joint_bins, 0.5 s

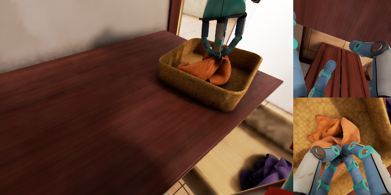R joints 54 87 -68 124 94 -82 -67, 299 -376 839, -26 0 -97, -42 90 11, 2, tips 0 -8 123, 9 0 123, 0 8 124, -9 0 124. L joints 54 78 -47 127 89 -92 128, 364 317 913, 1 0 -100, -39 -92 0, 32, tips 0 23 123, 81 0 119, 0 -23 123, -81 0 119. Torso joints 400. Base. Head -35 45. Camera 144 -47 994, 58 -40 -71, -57 -82 0

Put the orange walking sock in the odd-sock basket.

116 126 122 129 114 139 129 0 128 128 128 128 128 128 128 128 128 128 128 128 128 128 128 128 128 128 128 65 128 128 128 128 128 128 128 128 128 128 128 128 128 128 128 128 128 128
